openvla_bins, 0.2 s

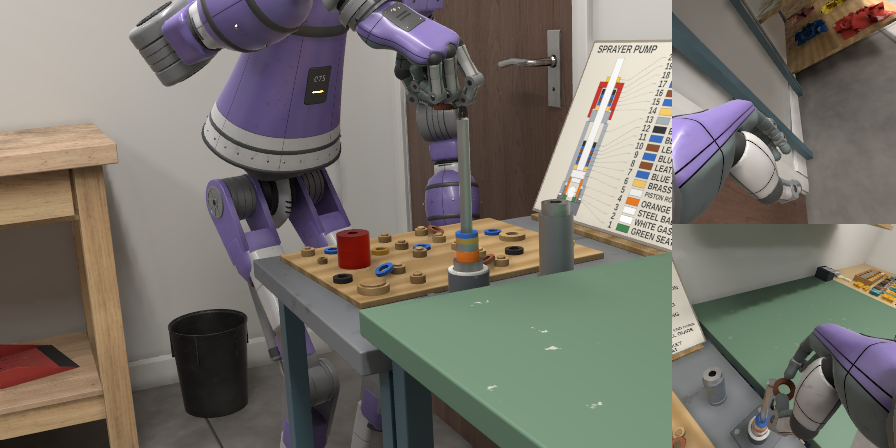R 128 -132 1015, 30 84 45, 72 11 -69, 12, tips 17 28 107, 18 64 108, 7 44 63, -11 42 56. L 318 271 1807, 7 97 22, -61 -13 78, 34, tips 15 -22 124, 21 -72 125, 4 -71 126, -12 -72 122. Base. Camera 1121, -7 -97 -22

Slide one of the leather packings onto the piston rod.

131 129 123 128 128 128 0 128 128 128 128 128 128 128 128 128 128 128 128 128 128 128 128 128 128 91 128 128 128 128 128 128 128 128 128 128 128 128 128 128 128
